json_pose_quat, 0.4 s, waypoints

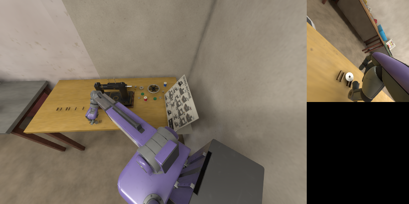R 643 32 843, 25 15 -96, -47 88 2, 18, tips 17 22 105, 17 73 106, 6 36 86, -8 31 79, -18 32 71. Base. Head -55 53. Camera -2 110 1669, 34 -49 -80, -82 -57 0
{"arm": {"position": [0.643, 0.032, 0.843], "rotation": [0.141, -0.236, 0.960, 0.044], "gripper": 0.018, "thumb": [0.017, 0.022, 0.105], "index": [0.017, 0.073, 0.106], "middle": [0.006, 0.036, 0.086], "ring": [-0.008, 0.031, 0.079], "little": [-0.018, 0.032, 0.071]}, "base": [0.000, 0.000, 0.000], "head": [-0.963, 0.926]}

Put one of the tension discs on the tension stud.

{"arm": {"position": [0.640, 0.036, 0.823], "rotation": [0.133, -0.236, 0.961, 0.048], "gripper": 0.019, "thumb": [0.017, 0.021, 0.105], "index": [0.016, 0.074, 0.105], "ring": [-0.008, 0.031, 0.078], "little": [-0.018, 0.033, 0.071]}}
